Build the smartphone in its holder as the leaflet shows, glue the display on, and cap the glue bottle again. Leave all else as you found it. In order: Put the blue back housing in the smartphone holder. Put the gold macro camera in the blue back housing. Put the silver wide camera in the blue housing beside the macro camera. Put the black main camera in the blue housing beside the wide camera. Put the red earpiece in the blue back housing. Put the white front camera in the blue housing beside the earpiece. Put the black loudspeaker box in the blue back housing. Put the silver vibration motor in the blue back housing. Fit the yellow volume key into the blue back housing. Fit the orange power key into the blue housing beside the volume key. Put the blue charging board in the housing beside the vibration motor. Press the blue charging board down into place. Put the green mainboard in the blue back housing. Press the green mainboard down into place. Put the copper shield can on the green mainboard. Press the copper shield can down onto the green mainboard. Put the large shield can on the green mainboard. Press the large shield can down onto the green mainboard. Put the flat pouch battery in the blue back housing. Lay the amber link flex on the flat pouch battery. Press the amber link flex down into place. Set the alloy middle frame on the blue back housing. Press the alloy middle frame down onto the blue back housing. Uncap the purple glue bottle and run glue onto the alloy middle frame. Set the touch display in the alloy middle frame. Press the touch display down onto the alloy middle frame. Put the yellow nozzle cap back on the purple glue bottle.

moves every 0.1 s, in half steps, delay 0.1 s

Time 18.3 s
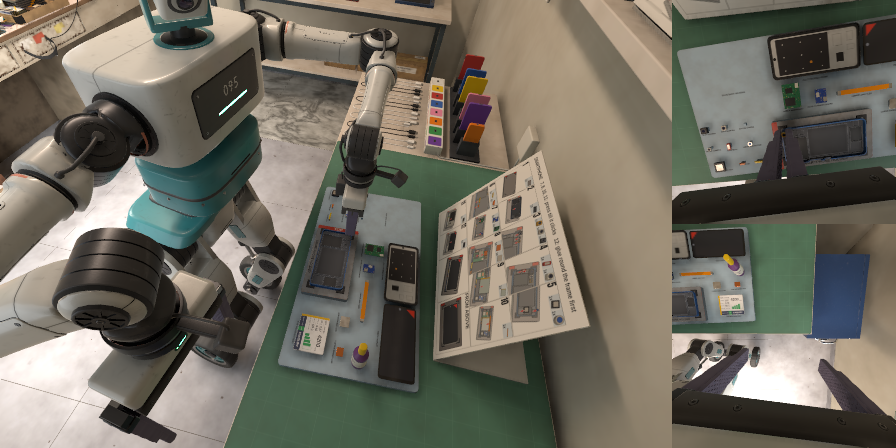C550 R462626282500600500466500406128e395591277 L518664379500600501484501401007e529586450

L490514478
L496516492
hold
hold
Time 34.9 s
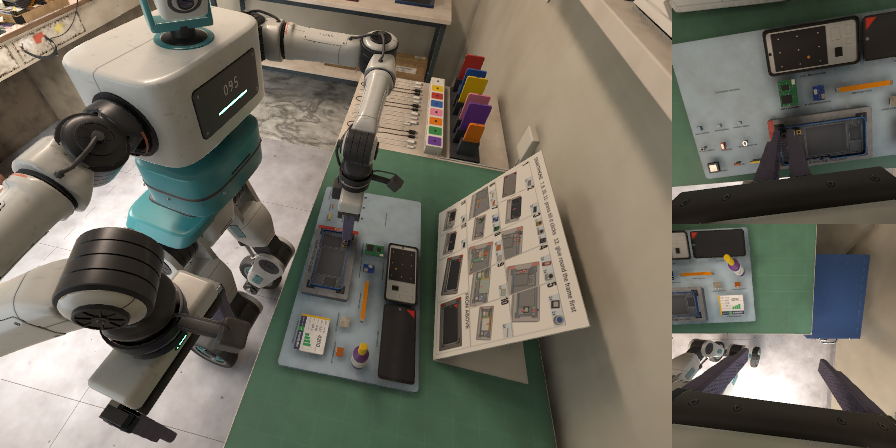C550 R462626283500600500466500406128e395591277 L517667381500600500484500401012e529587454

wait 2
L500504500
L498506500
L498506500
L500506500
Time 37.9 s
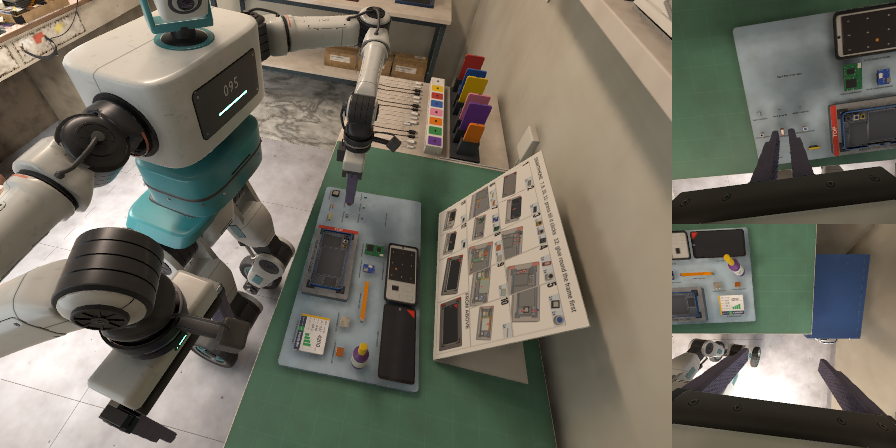C550 R462626283500600500466500406128e395591277 L520667413500600500484500401017e527586487

hold
hold
hold
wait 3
L500510498
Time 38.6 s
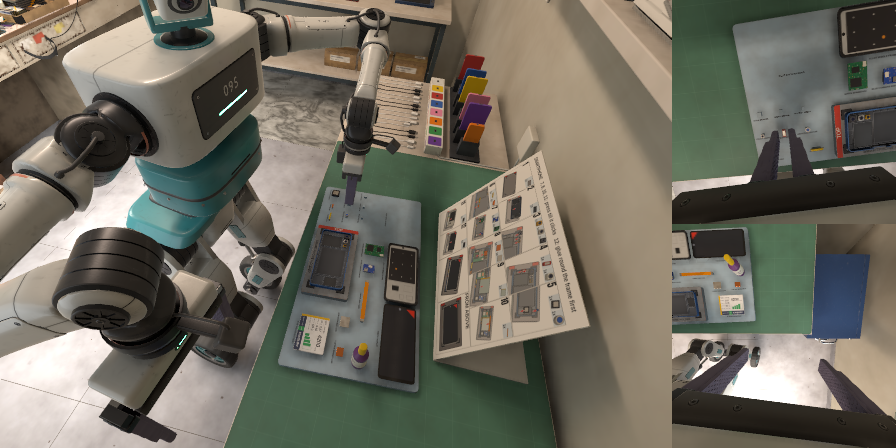C550 R462626283500600500466500406128e395591277 L520668413500600500484500401017e527586486

L500518498
L500518500
L500510500
L500504500
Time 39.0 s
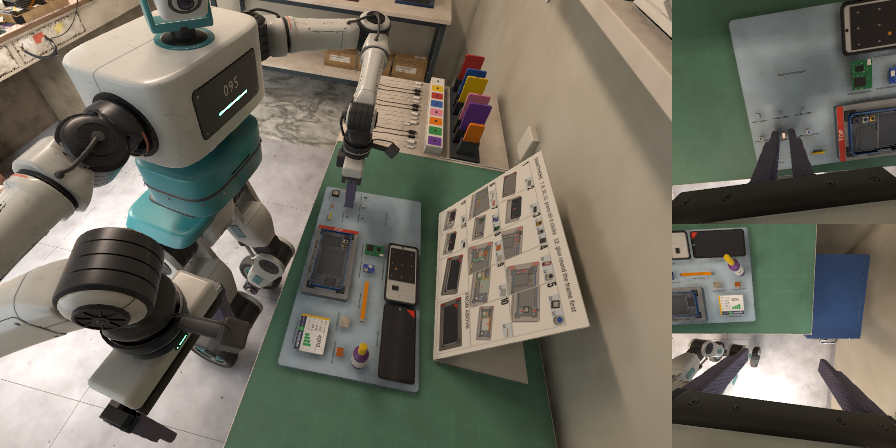C550 R462626283500600500466500406128e395591277 L520671413500600500484500401017e528588486

hold
L500500500500500500497
hold
hold
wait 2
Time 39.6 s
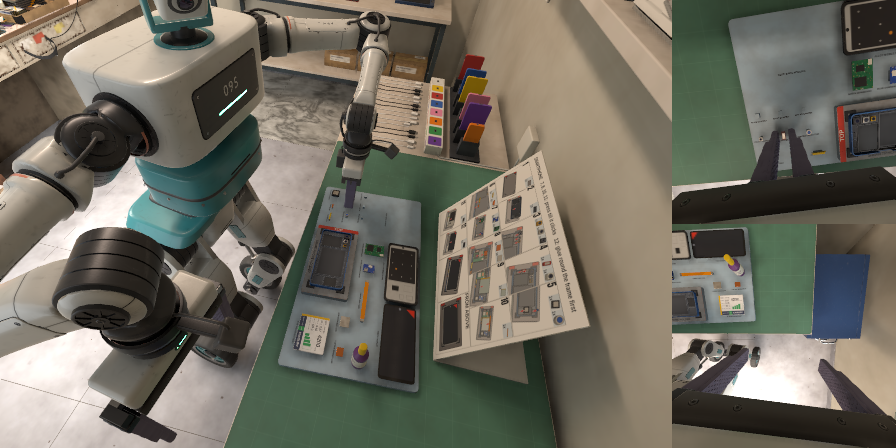C550 R462626283500600500466500406128e395591277 L520671413500600500484500401014e528588486

L500500500500500500497
hold
L500500500500500500497
hold
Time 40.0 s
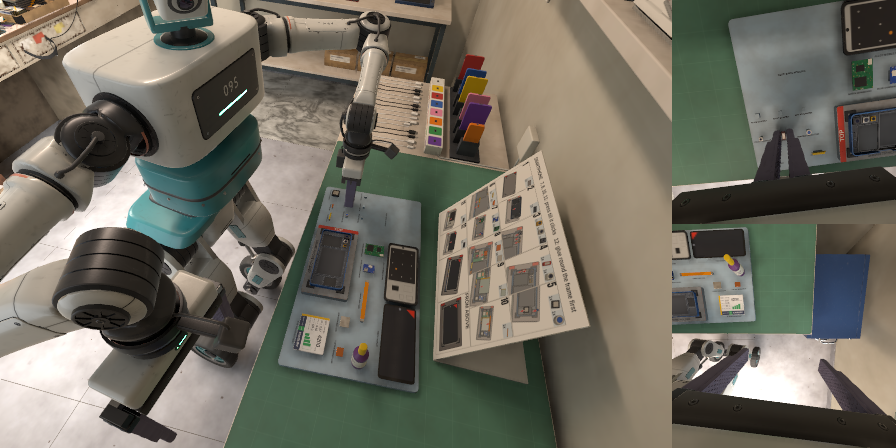C550 R462626283500600500466500406128e395591277 L520671413500600500484500401007e528588486

L500500500500500500497
hold
hold
L500500500500500500508
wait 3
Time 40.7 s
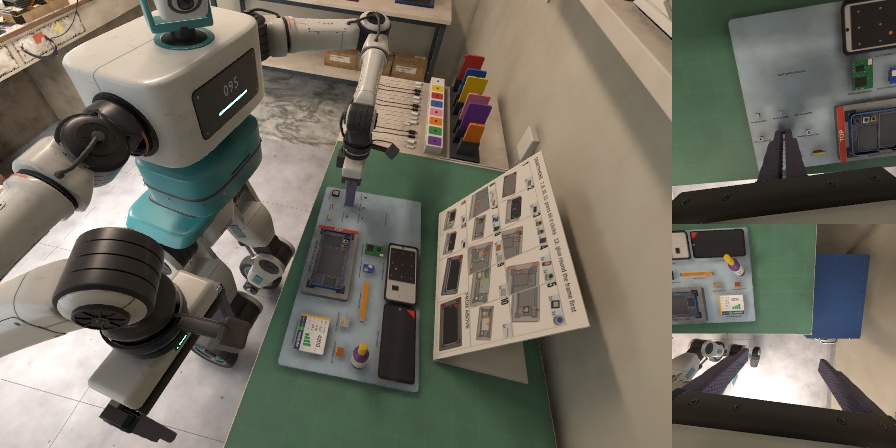C550 R462626283500600500466500406128e395591277 L520671413500600500484500401006e528588486

hold
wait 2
L500494500
L500486498
L494476488
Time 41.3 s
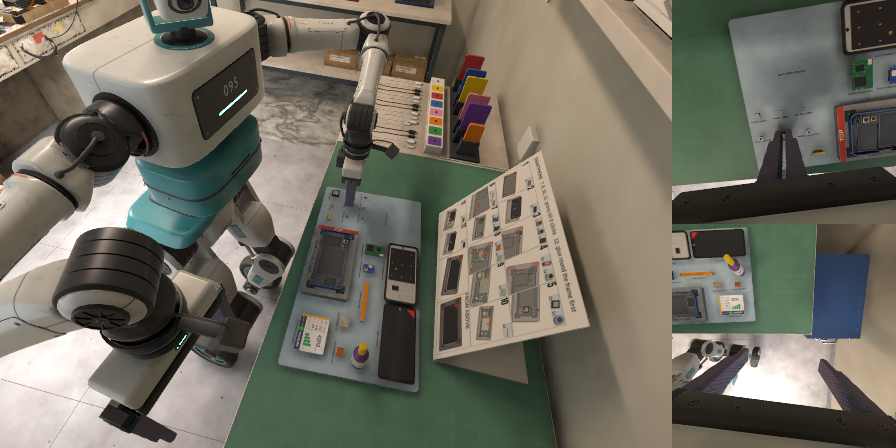C550 R462626283500600500466500406128e395591277 L520671413500600500484500401006e528587486

L486470470
L472476440
L461486416
L457492406
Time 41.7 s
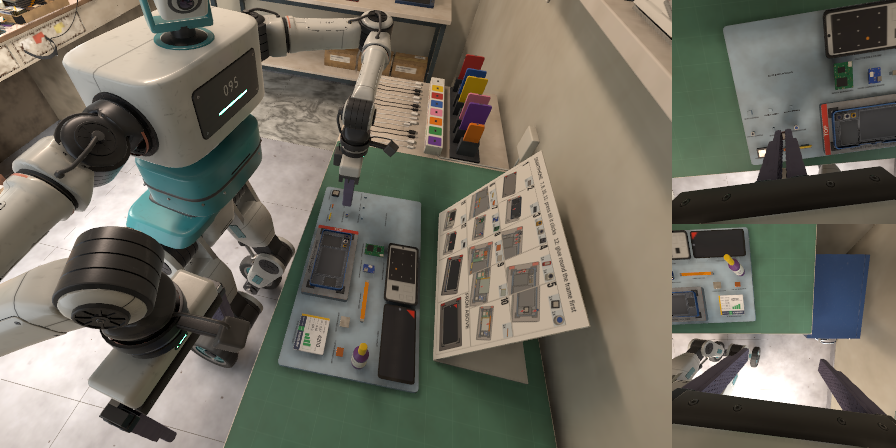C550 R462626283500600500466500406128e395591277 L515665403500600500484500401006e530585473

L459494412
L468500432
L478508454
L490514474
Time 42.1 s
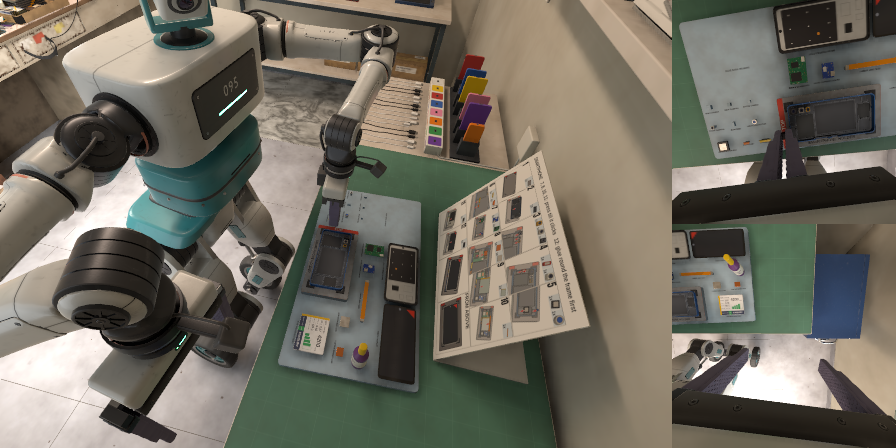C550 R462626282500600500466500406128e395591277 L508665386500600501484501401006e530586456

L496516490
hold
hold
hold
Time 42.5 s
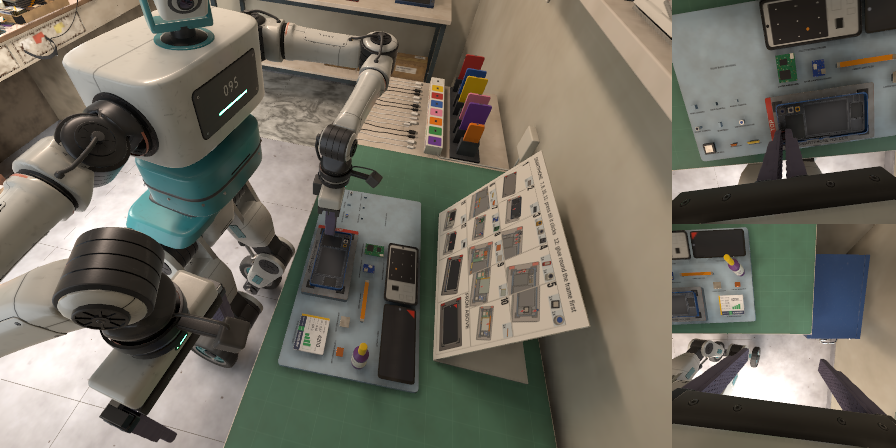C550 R462626283500600500466500406128e395591277 L507667384500600500484500401006e529588455

hold
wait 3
L502504500
L502506500
L500506500
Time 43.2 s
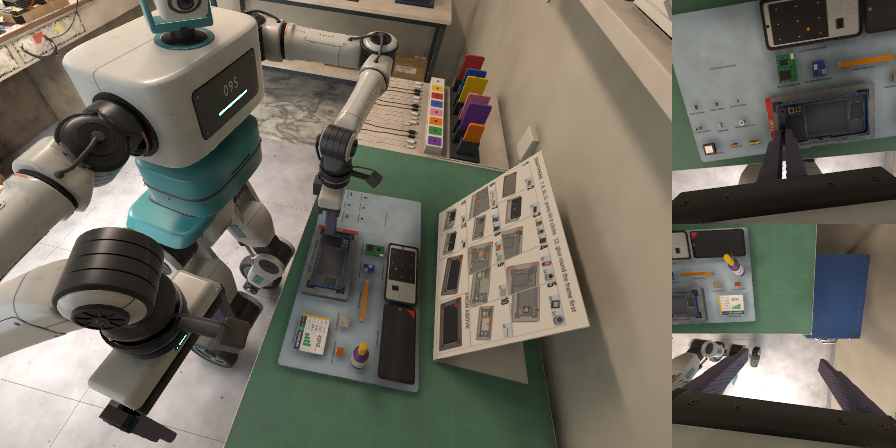C550 R462626282500600500466500406128e395591277 L507668384500600500484500401006e529588455

L500504500
hold
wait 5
L498500500
hold
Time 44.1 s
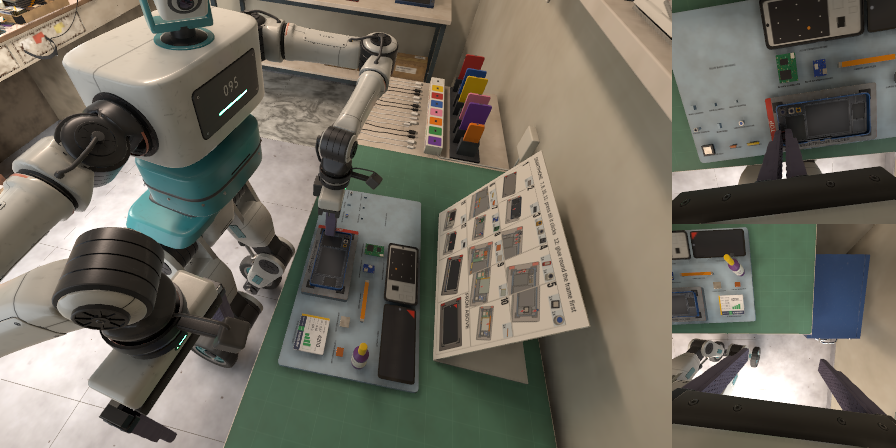C550 R462626283500600500466500406128e395591277 L507668384500600500484500401006e529588455

L500498500
hold
hold
hold
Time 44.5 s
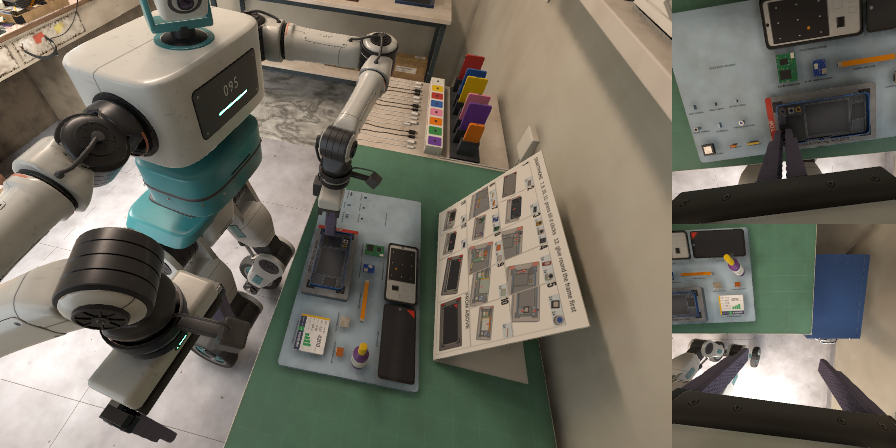C550 R462626283500600500466500406128e395591277 L507668384500600500484500401006e529588455

hold
hold
L500500500500500500514
L500500500500500500504
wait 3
L500500500500500500497
hold
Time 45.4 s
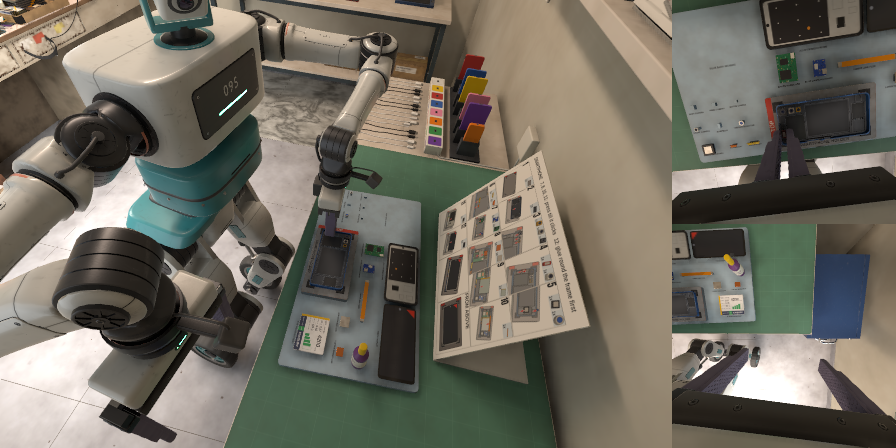C550 R462626283500600500466500406128e395591277 L507668384500600500484500401010e529588455

hold
L500492500
L500484502500498500500
L504476512500486500500
L510474524500470500500
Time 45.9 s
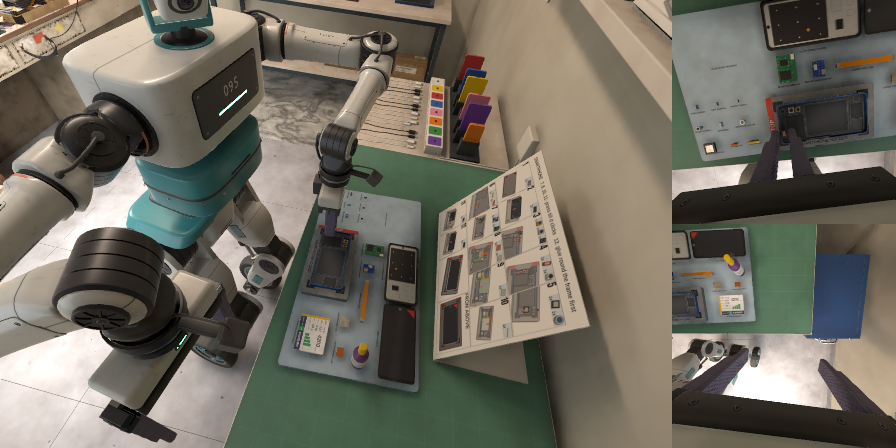C550 R462626282500600500466500406128e395591277 L507666384500600500486500401017e530586456

L518484544500446500500
L526496560500426500500e504490564
L528502568500418500500e501494574
Re500500500 L528504568500418500500e497498574
